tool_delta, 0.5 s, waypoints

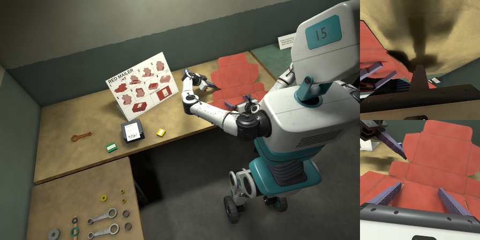R 297 1077 950, -30 51 81, 93 -1 36, 127. L 168 1041 1060, 72 62 33, -42 0 91, 0. Base. Camera 1895, -6 80 60, 100 7 0

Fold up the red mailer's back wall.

R515530513500495501501 L520506510498501485500 B500500500
